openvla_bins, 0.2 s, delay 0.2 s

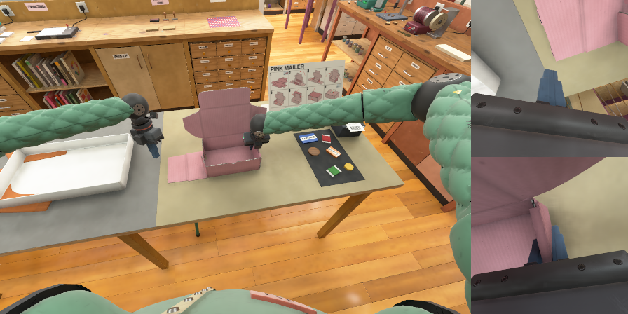R 85 -49 979, -7 37 93, 98 -15 13, 9. L -323 -10 814, 10 78 62, 92 16 -35, 0. Base. Head 2 50. Camera 752, 0 -64 -77

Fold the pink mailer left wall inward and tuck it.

129 128 128 126 119 135 0 122 137 144 135 118 90 0 128 128 128 128 128
